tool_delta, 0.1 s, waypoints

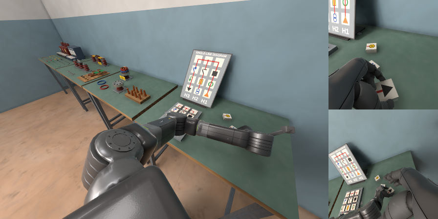R 411 175 106, -65 45 61, 74 20 64, 96, tips 15 -12 123, 21 106 124, 4 106 125, -13 107 122, -28 104 102. L 419 489 324, 55 84 4, 8 0 -100, 24, tips 15 -19 124, 16 -73 125, 6 -44 69, -10 -40 62, -21 -40 56. Base. Head 57 39. Camera 547, -2 64 76, 100 3 0

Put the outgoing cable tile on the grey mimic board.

R500500500500500500500 L498491473495502510486t502481496i502517496m500500497r500500497l501499498 B499500500 E499500
